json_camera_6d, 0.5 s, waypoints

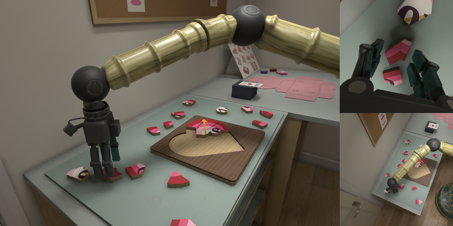R -175 143 588, 5 91 40, -1 -40 91, 59. Camera 417, -4 -92 -40
{"arm": {"position": [-0.175, 0.143, 0.588], "rotation": [-0.999, 0.049, 0.007, -0.014, -0.403, 0.915], "gripper": 0.059}}

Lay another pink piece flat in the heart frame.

{"arm": {"position": [-0.177, 0.149, 0.590], "rotation": [-0.999, 0.046, -0.001, -0.019, -0.403, 0.915], "gripper": 0.059}}
